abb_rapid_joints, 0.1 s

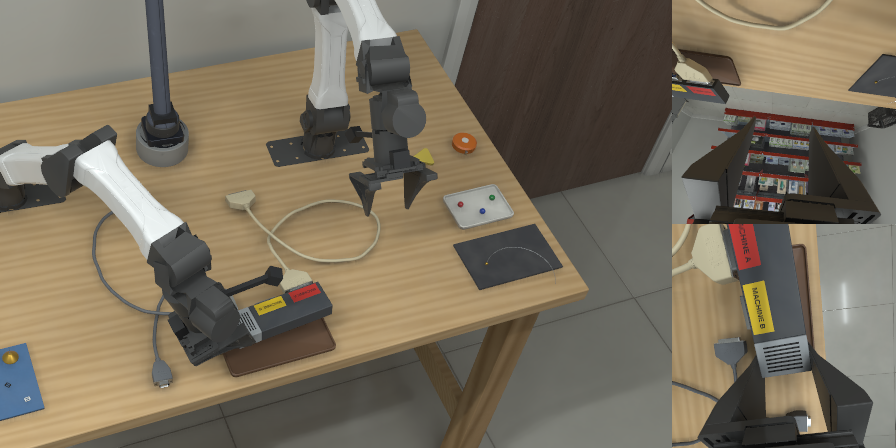R joints 26 51 50 71 70 109, 487 18 870, -3 37 -93, 99 14 3, 56. L joints 1 -14 110 49 91 -1, 372 300 973, 59 1 -81, 1 100 2, 70. Camera 1477 -368 2391, -58 30 -76, 32 94 13
T_ROB_R: MoveAbsJ [26.1,50.9,49.9,70.7,69.7,109.0], vmax, fine, tool0;
T_ROB_R: g_MoveTo 55.7;
T_ROB_L: MoveAbsJ [0.7,-14.4,109.9,48.5,90.9,-0.8], vmax, fine, tool0;
T_ROB_L: g_MoveTo 70.0;

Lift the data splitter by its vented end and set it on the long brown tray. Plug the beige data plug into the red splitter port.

T_ROB_R: MoveAbsJ [26.1,51.4,49.6,70.7,70.0,109.2], vmax, fine, tool0;
T_ROB_R: g_MoveTo 45.7;
